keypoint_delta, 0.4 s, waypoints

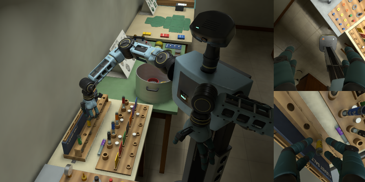R -251 1026 1147, 0 100 0, 68 -1 -74, 28, tips 19 -22 131, 19 22 131, -19 20 129, -19 -20 129. L 200 664 577, 0 100 0, -59 0 81, 112, tips 19 66 131, 19 -66 131, -19 -66 131, -19 66 131. Base. Camera 1189, 1 59 81, 100 -2 0

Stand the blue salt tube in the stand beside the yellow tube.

R569456498495500503501501496t500500500i500500500m500502501r500498501 L500500500500500499500500499 B500500500
